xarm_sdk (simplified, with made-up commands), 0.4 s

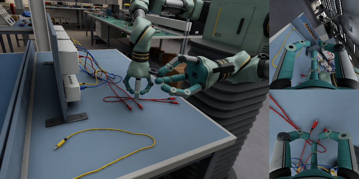R 524 -5 50, 0 0 -100, 100 0 0, 26, tips 0 -21 132, 18 10 132, -18 11 133. L 569 205 215, 98 -14 -11, 11 -2 99, 27, tips 0 21 147, 19 -10 147, -18 -11 147. Base. Camera 818 523 384, -42 -79 -46, -90 43 8
right.set_servo_cartesian([524.0, -5.1, 49.7, -179.7, 0.0, 89.9])
right.set_gripper_position(154)
right.move_thumb(0.0, -20.9, 132.1)
right.move_index(17.7, 10.2, 132.5)
right.move_middle(-18.3, 10.6, 132.7)
left.set_servo_cartesian([568.5, 204.9, 215.2, 96.1, -0.2, 81.7])
left.set_gripper_position(159)
left.move_thumb(0.0, 21.4, 147.0)
left.move_index(18.5, -10.4, 146.6)
left.move_middle(-18.4, -10.7, 146.9)
base.move(0.0, 0.0, 0.0)

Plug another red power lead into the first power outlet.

right.set_servo_cartesian([522.4, 2.8, 41.8, -180.2, 0.1, 90.4])
right.move_index(17.6, 9.8, 132.1)
right.move_middle(-18.3, 10.5, 132.8)
left.set_servo_cartesian([568.6, 204.8, 215.2, 96.1, -0.3, 81.7])
left.set_gripper_position(158)
left.move_thumb(0.0, 22.2, 146.3)
left.move_index(18.7, -10.8, 146.9)
left.move_middle(-19.1, -10.6, 146.9)
